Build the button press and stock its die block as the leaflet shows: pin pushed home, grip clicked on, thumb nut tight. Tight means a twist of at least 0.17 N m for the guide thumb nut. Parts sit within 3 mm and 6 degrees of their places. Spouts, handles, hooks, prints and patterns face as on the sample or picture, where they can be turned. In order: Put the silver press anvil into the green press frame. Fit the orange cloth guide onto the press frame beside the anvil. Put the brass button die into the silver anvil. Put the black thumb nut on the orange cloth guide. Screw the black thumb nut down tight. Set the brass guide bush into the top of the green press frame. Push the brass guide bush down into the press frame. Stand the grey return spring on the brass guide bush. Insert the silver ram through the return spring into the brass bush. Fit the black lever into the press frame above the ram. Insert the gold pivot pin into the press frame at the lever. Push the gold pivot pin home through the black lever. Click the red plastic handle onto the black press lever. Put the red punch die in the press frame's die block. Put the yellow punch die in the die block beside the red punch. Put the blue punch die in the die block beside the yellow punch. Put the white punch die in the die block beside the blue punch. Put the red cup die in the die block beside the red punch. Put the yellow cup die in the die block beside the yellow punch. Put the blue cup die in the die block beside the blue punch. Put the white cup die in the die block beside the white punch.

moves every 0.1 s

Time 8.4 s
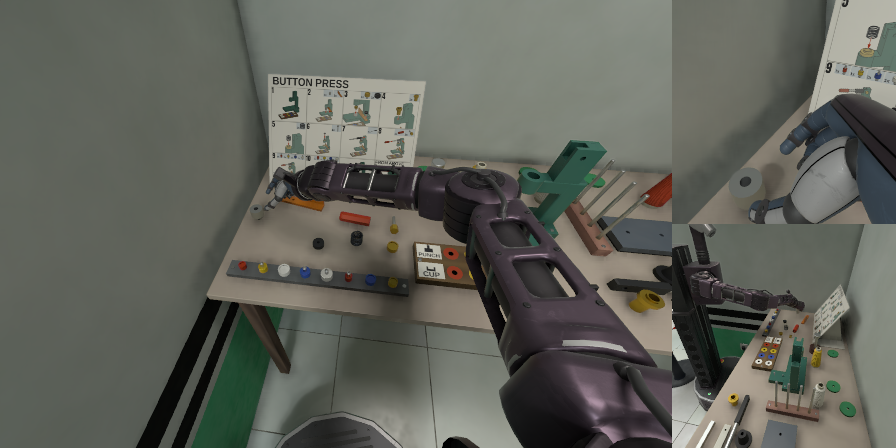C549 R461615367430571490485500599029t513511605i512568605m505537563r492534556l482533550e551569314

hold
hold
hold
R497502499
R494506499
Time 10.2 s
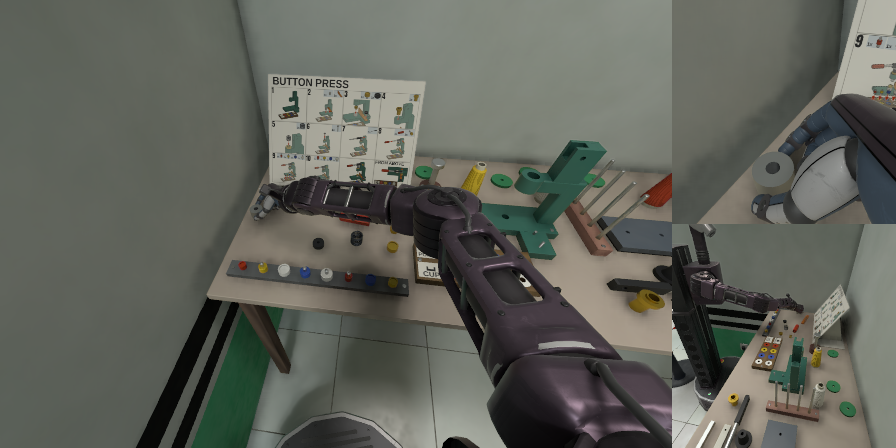C549 R452624367430571490486500599022t513516605i513563605m505537563r492534556l482533550e541576313

Rt500505500i500495500
Rt500505500i500495500
Rt500502500i500498500
Rt500505499i501496499m500500499r500500499l500500499
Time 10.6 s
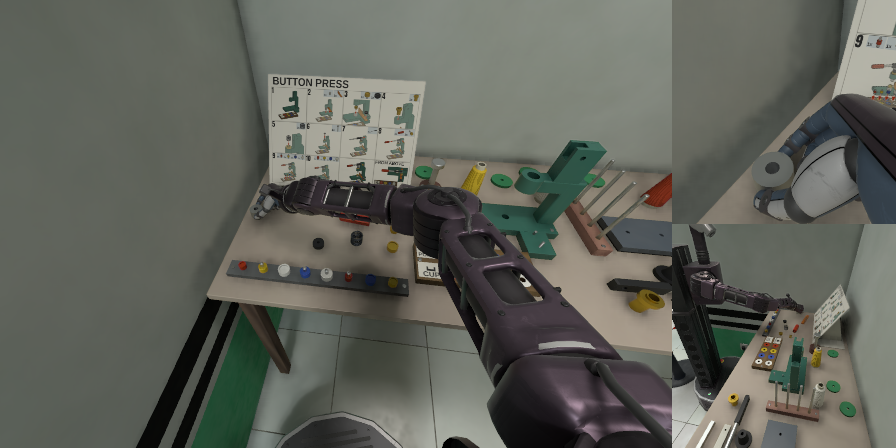C549 R452624367430571490486500599017t513519605i512560606m505537563r492534556l482533550e541576313

Rt500509497i501491498m500500497r500500498l500500498
Rt501513496i502488497r500500497l501500498
R500498499i501488497m500500497l501500498
R500496499i501488497m500500497r500500498l501501498
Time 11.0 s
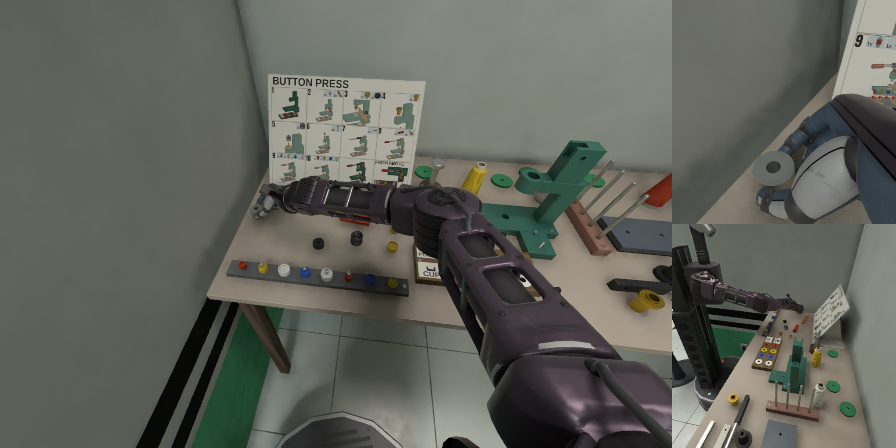C549 R452624367430571490486500599014t512521604i513559605m505537560r492534553l482533548e541576313

R506492498500501500500t501511498r500500498l501500498
R514489496500502500500m500500497r500500498l500500498e518494501
R526487495500504500500r500500498l500500498e531494499
R537485493500505500500
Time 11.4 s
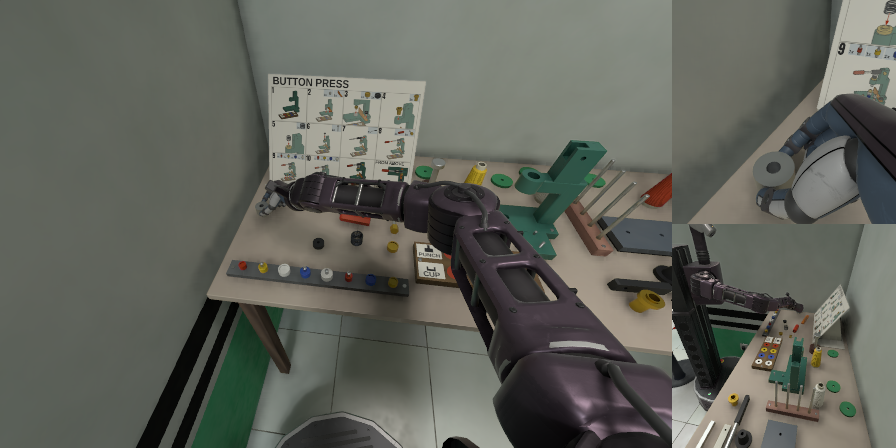C549 R458620366430571492488500599014t512521604i512559605m505537556r492534551l482533546e548574313

R546484491500506500500t502511497m500500498r500500498l500500498
R552484490500507500500
R554485489500508500500
R555487489500509500500m500501498r500501498l500501499e550492481
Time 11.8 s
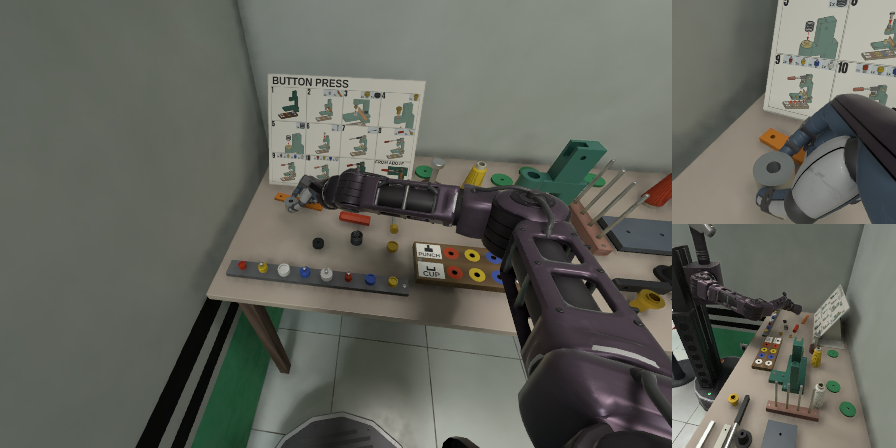C549 R478614363429571499499500600014t513521604i512559605m505537555r492534549l482533544e569573308

R555489489499510500500
R556492489499512500500
R555495489500514500500
R556498488500516500500
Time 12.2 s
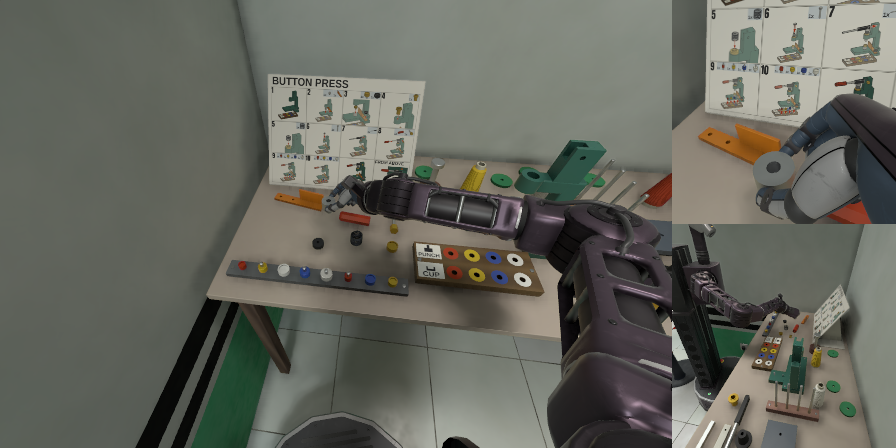C549 R501610360430570511515500599015t513521604i512559605m505538553r492535548l482534543e587572299

R557500488500517500500e535498469
R556501488500518500500e532495469
R556500489500518500500
R555500489500518500500
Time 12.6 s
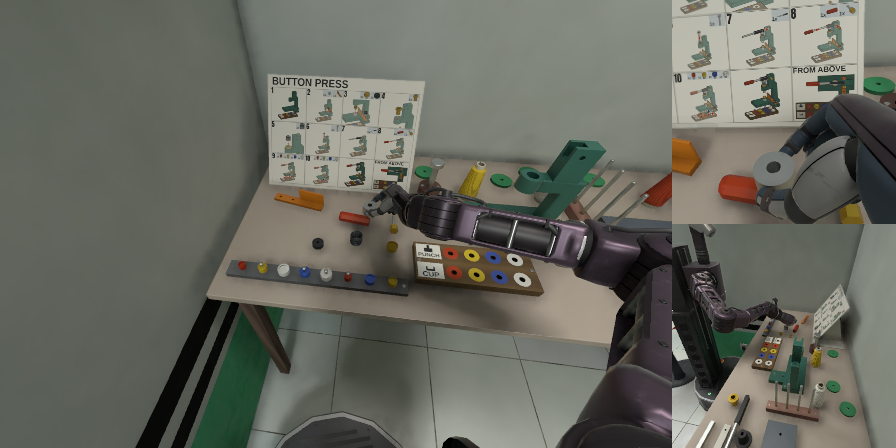C549 R524610356434570528539500592015t513521604i512559605m505538553r492535548l482534543e600571286

R555501489499518499500
R555501489499518499500
R555500489500518500500
R555500489500518500500
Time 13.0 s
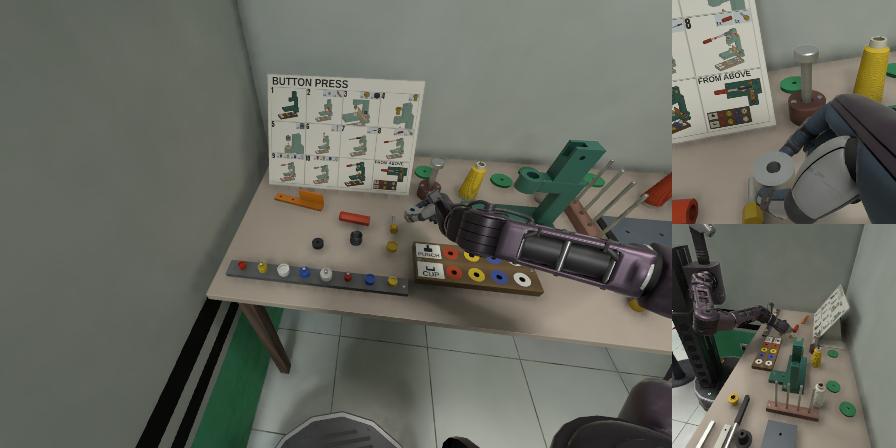C549 R548611352444571543561500579015t513521604i512559605m505538553r492535548l482534543e609568273

R554501489500518500500
R555501489500519500500
R553500490500519499500
R554500490500519499500
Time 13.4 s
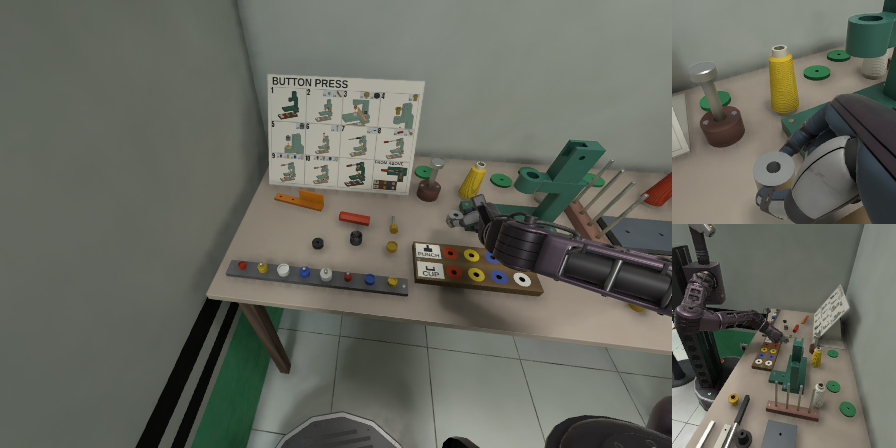C549 R570611349457571556580500561015t513521604i512559605m505538553r492535548l482534543e614563262

R553500490500519500500
R553500490500520500500
R551501491500520499500
R550501493500520499500
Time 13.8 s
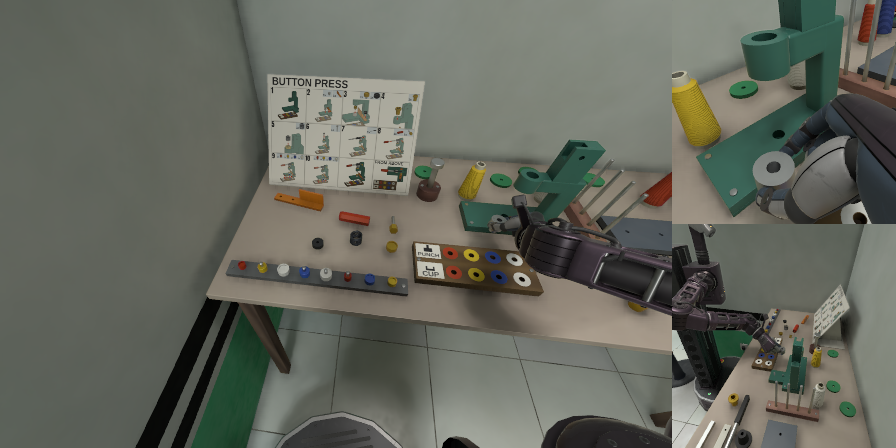C548 R593612346474571566593500537015t513521604i512559605m505538553r492535548l482534543e616558255

R544503499500518500500
R535505509500515500500
R522507521499510500500
R510509531499506500500
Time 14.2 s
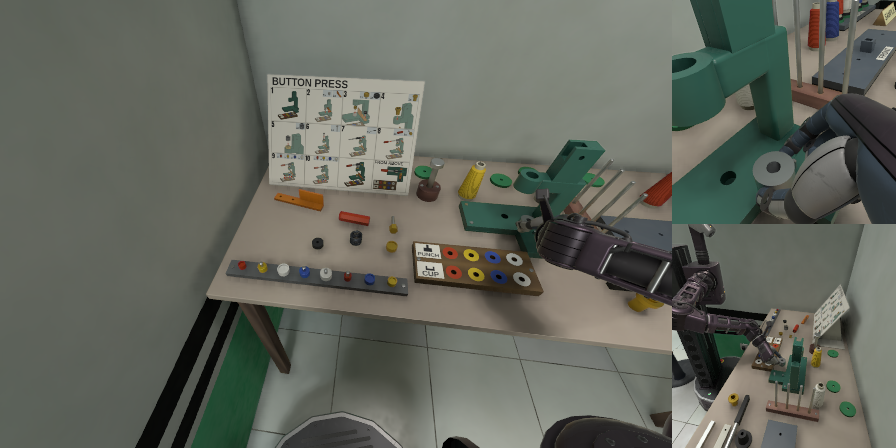C548 R608614349488571570599501517015t513521604i512559605m505538553r492535548l482534543e616560257

R501509534500503499500e490516531
R496507532
R495503524
R497503515
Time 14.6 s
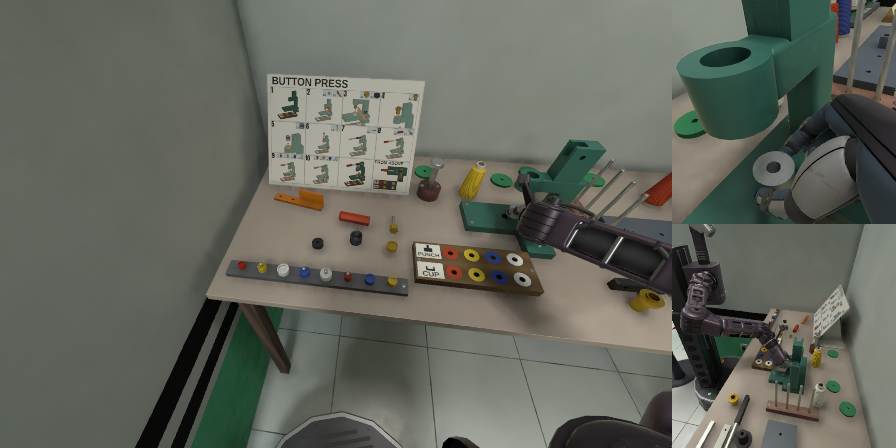C549 R608617361490571570599500514015t513521604i512559605m505538553r492535548l482534543e612565268

R498501508
hold
hold
hold
hold
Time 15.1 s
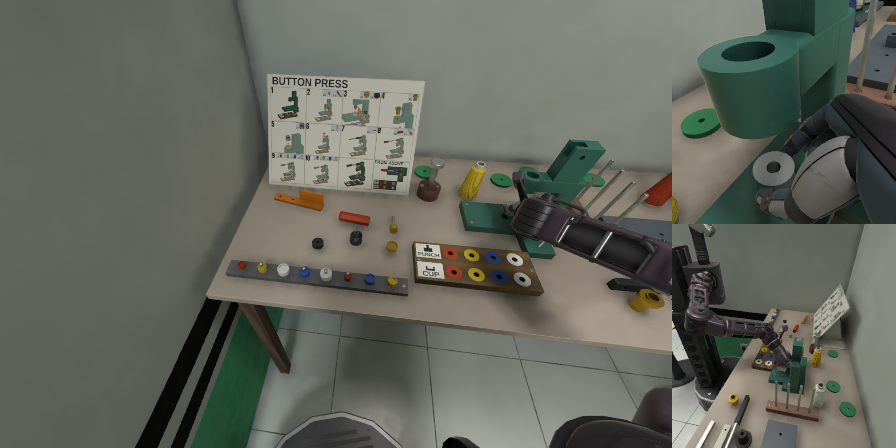C549 R608618364490571570599500514015t513521604i512559605m505538553r492535548l482534543e611566270

R498499499
R498499499501500499500
R497499499501500498500
R497501499
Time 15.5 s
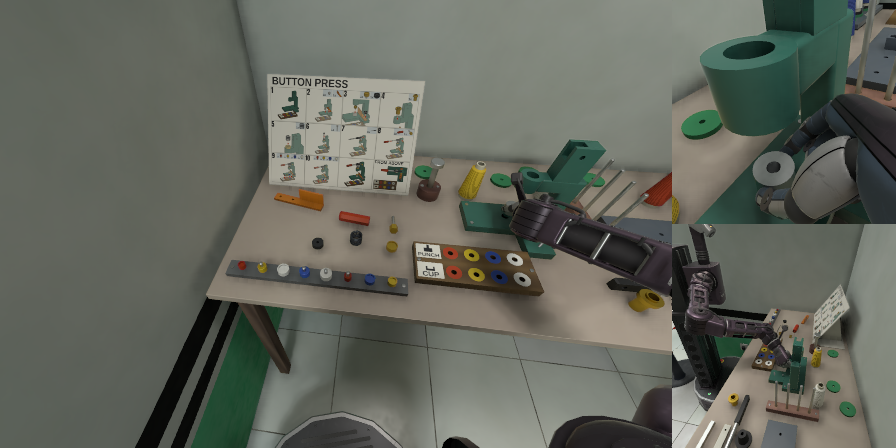C549 R607617363491570571599498514015t513521604i512559605m505538553r492535548l482534543e611566270

R498503499
R499505499
R499505499
R499505499
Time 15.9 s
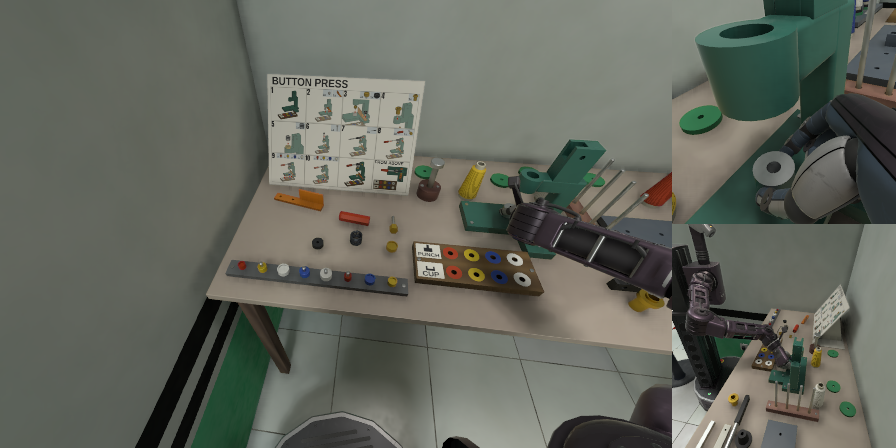C549 R607620363491570570599498514015t513521604i512559605m505538553r492535548l482534543e611567270

R499505500
R499505500
R499503499
hold
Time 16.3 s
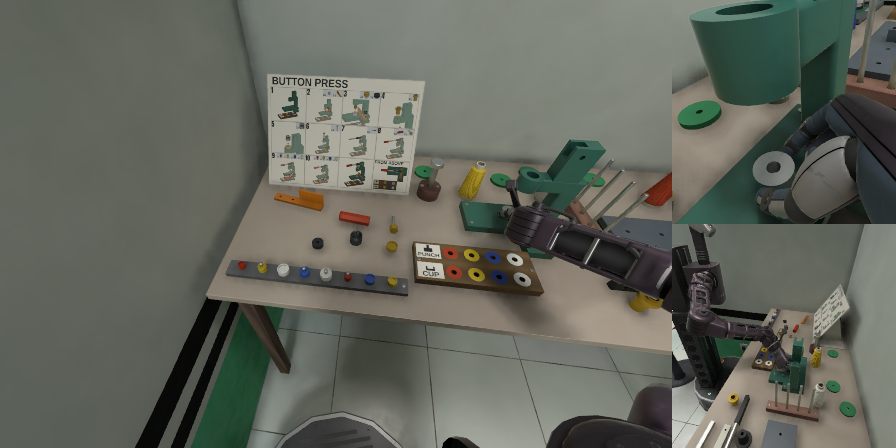C549 R607622363491570570599498514015t513521604i512559605m505538553r492535548l482534543e610568271

hold
R500499499t500510498i502487497r500501499l500501499
hold
Rt500506499i501493499
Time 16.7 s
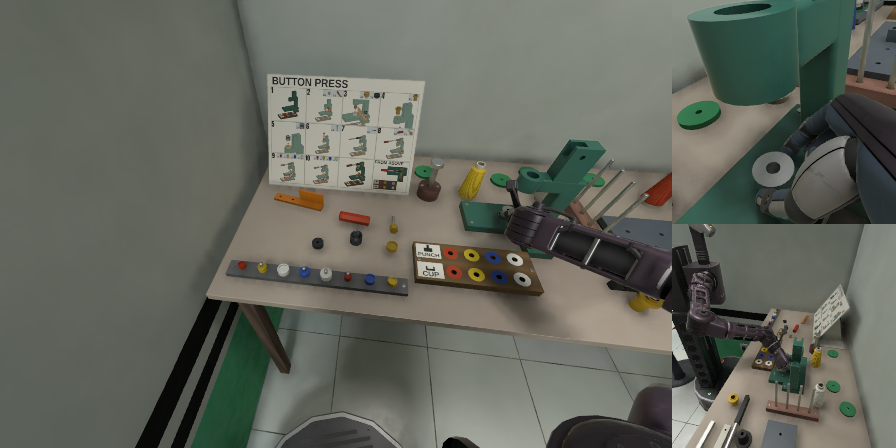C549 R607622363491570571599498514015t512521604i512559605m505538553r492535547l482535543e610568271

Rt501501500i500499500r500499501l500499501
Rt501499500i500503500r500499501l500499501
Rt501496500i500504500
Rt500491500i500508500m500500502r500500501l500500501
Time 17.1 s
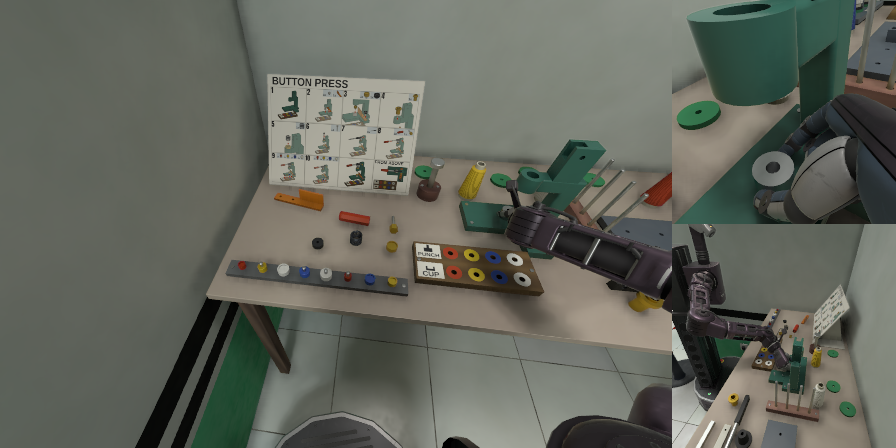C549 R607622363491570570599498514020t513518604i512562605m505538553r492534548l481534543e610568271

Rt500491500m500499505r500500503l501498502
Rt499494500m500498506l501499504
Rt500498500i500501500m500499506r500499505l500500503
Rm500500505l500500502
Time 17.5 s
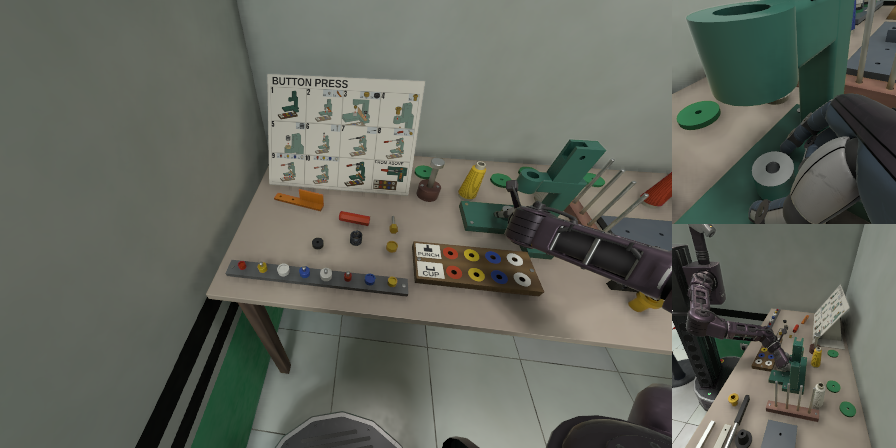C549 R607622363491570570599498514029t513511605i512568605m505536560r492534552l482533547e610568271

Rr500500504l500500501
R499499498l501499503
R499498495
R500496490
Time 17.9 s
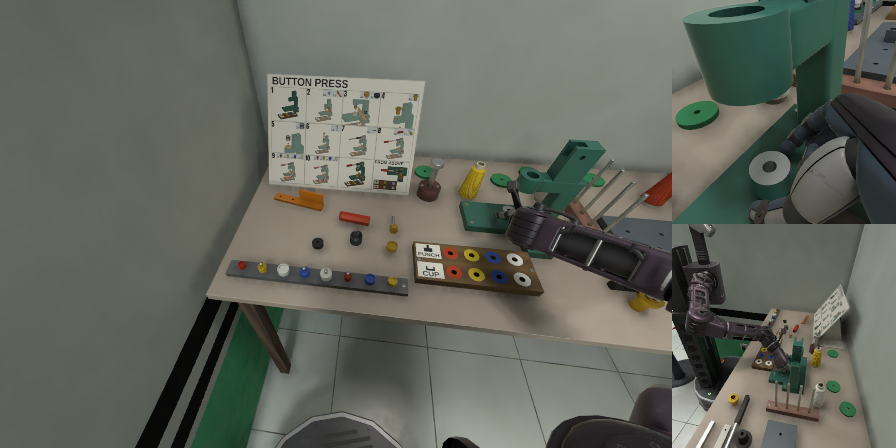C549 R607621362491570570599498514029t513511605i512568605m505536562r492534555l482532550e611567270

R501493483
R501489477500499500500
R500485471500498500500
R496483470500496500500
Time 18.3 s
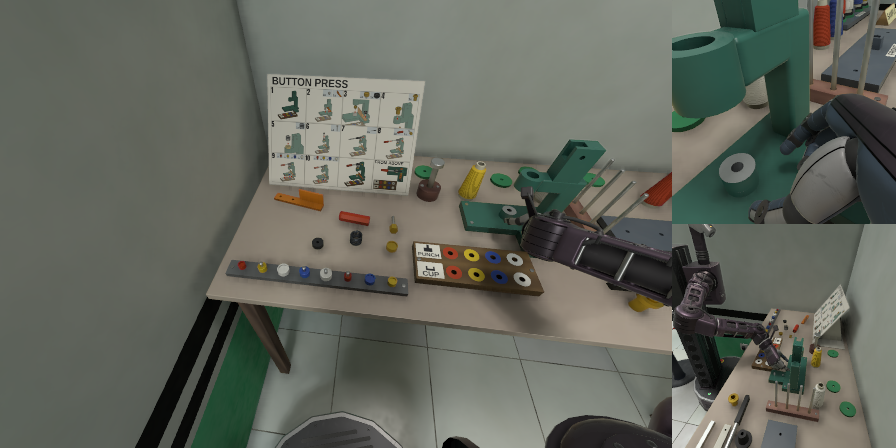C549 R608617352490570570599498516029t513511605i512568605m505536562r492534555l482532550e614563263

R490482473499493500500
R482484480498489500500
R474488487498485500500
R469492493498482500500
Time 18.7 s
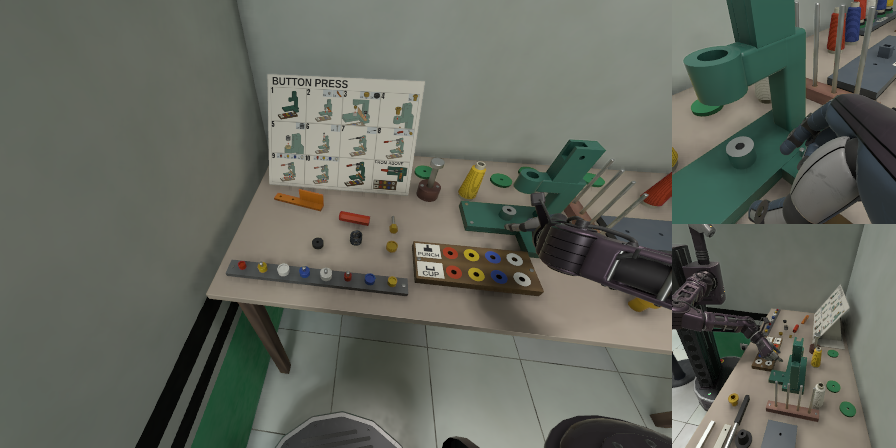C548 R600611345479572566595498532029t513511605i512568605m505536562r492534555l482532550e617557254

R466494496497480500500
R463495497497480500500
R460496496497480500500
R458497496497480500500
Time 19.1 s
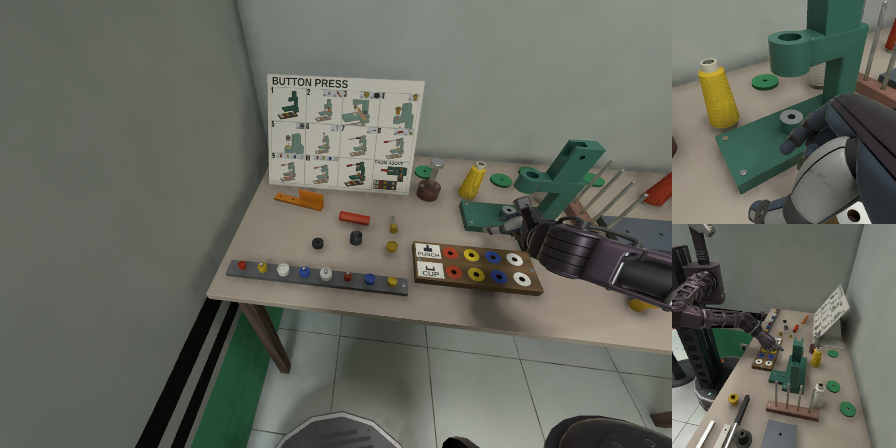C548 R584609343462575555582500557029t513511605i512568605m505536562r492534555l482532550e617556252

R457498496498480499500
R456499496498480499500
R456499496498480499500
R455498496497480499500
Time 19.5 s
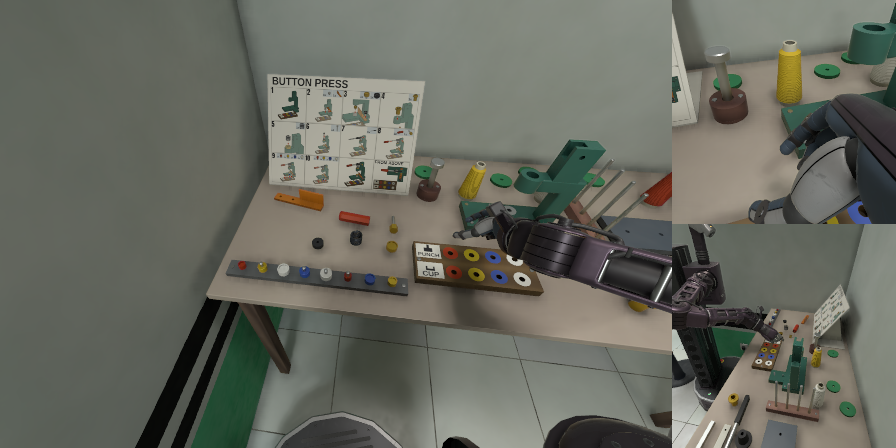C548 R566609340450577540563501578029t513511605i512568605m505536562r492534555l482532550e617558255

R455498496497480499500
R455498497498481499500
R455499496498480499500
R457499496498481499500
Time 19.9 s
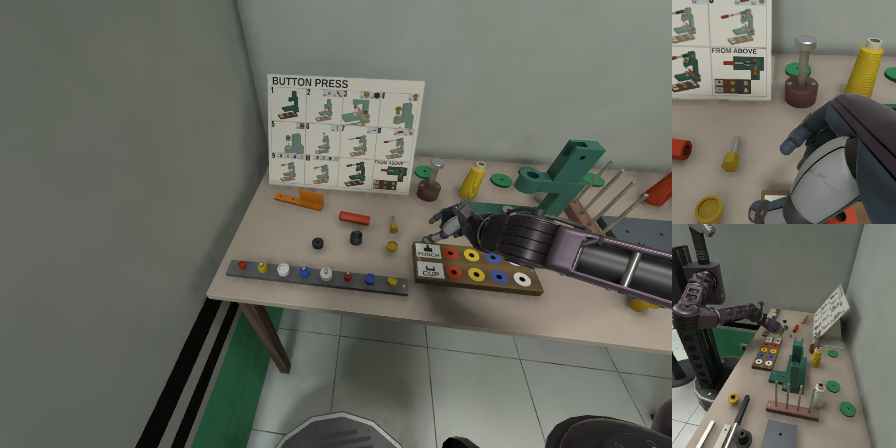C549 R548609338443579522540503592029t513511605i512568605m505536562r492534555l482532550e615562262

R462499497498483499500e494504519
R469499498498487499500e494503517
R478499498498491500500
R487500498499494500500
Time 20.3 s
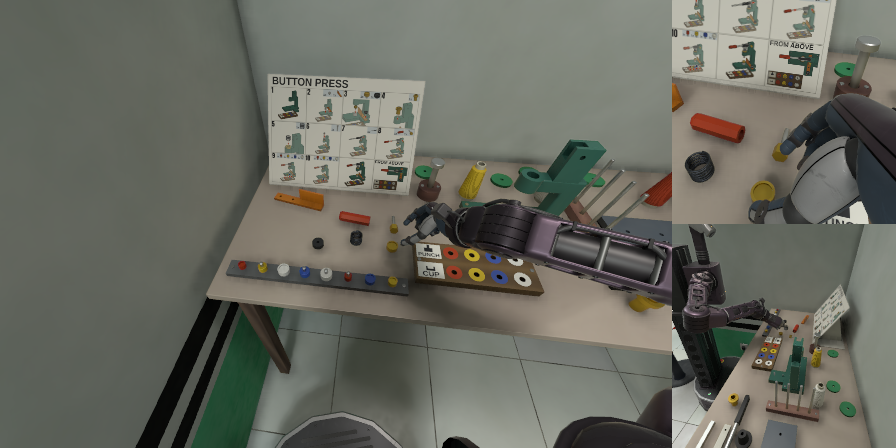C549 R537609337441580510524505597029t513511605i512568605m505536562r492534555l482532550e612564269

R494499499
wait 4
R499500500
R499501500
hold
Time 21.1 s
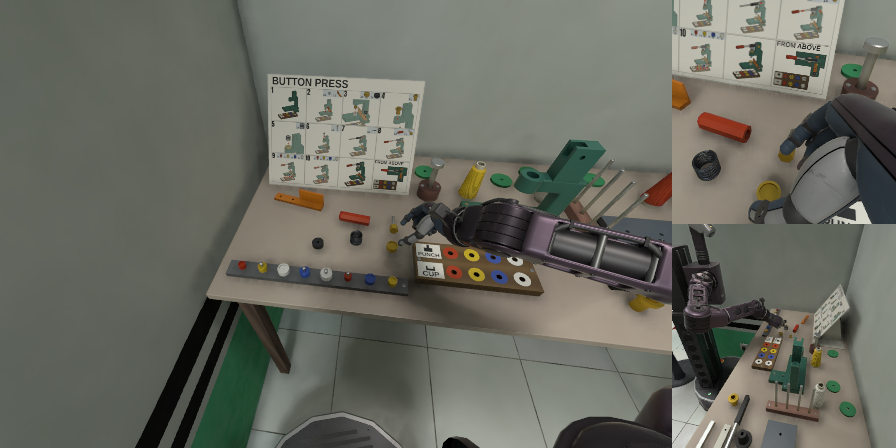C549 R536609337440580510522505597029t513511605i512568605m505536562r492534555l482532550e611564270

R499500500
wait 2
R499499500
R499495500e500494500
R499489500e501488499
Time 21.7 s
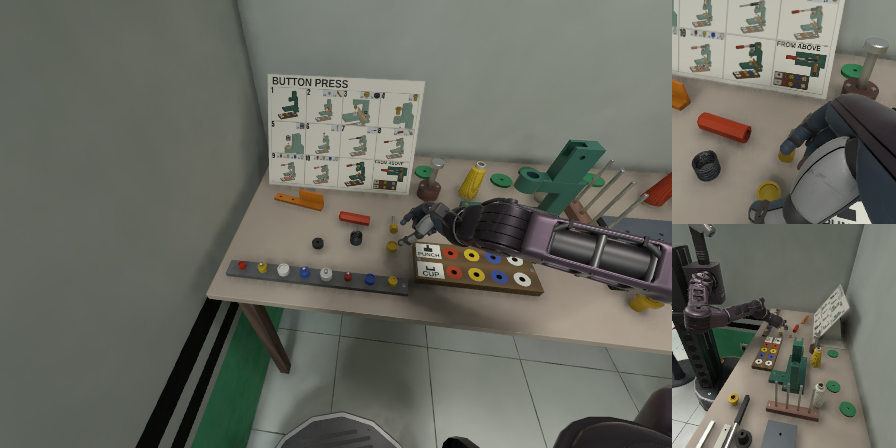C549 R536608337440580510522505597029t513511605i512568605m505536562r492534555l482532550e611564270

R499483499e500483499
R499479499e500479499
R499474499e501475499
R499472500e501476499
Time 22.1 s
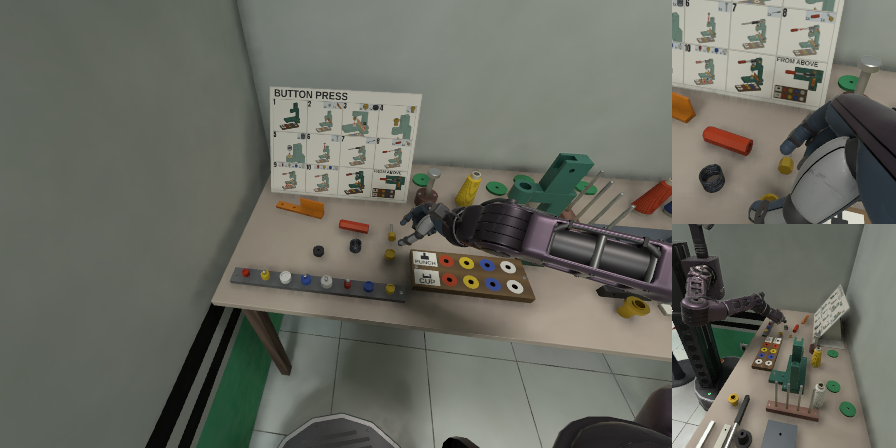C549 R536608337440580510522505597029t513511605i512568605m505536562r492534555l482532550e611564270

R499475500e501479499
R499480500e500481499
R499479499e500479499
R499477499e500477499
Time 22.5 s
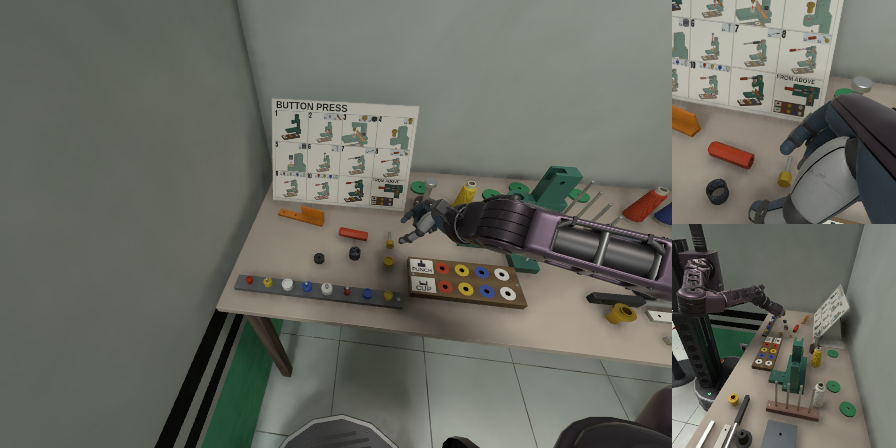C549 R536607337440580510522505597029t513511605i512568605m505536562r492534555l482532550e611564270

R499476499e500476499
R499477500e500476499
R499475500e500475500
R499477500e500477500
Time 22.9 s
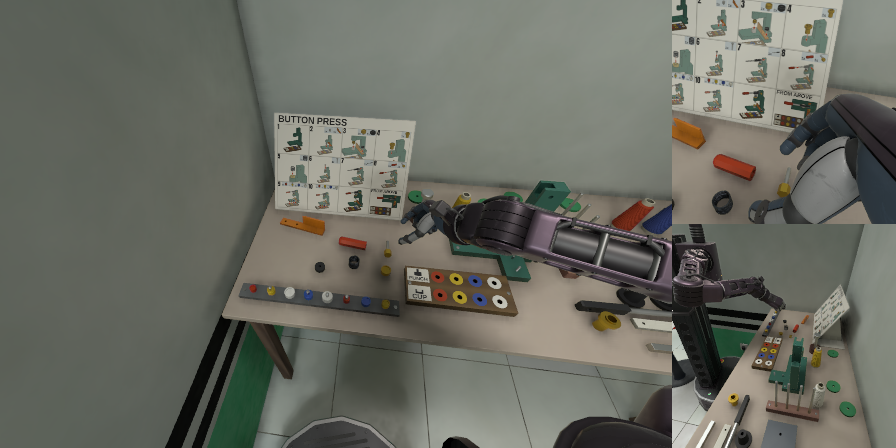C549 R536607337440580510522505597029t513511605i512568605m505536562r492534555l482532550e611564270

R499480499e500480499
R499480499e500479499
R499477499e500476499
R499475500e500475500
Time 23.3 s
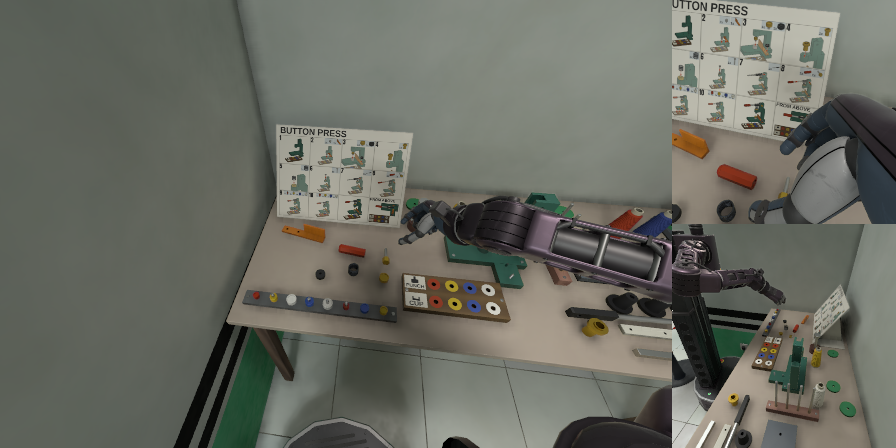C549 R536607337440580510522505597029t513511605i512568605m505536562r492534555l482532550e611564270

R499477500e500477499
R499479500e500478499
R499482500e500478500
R499486500e500482500
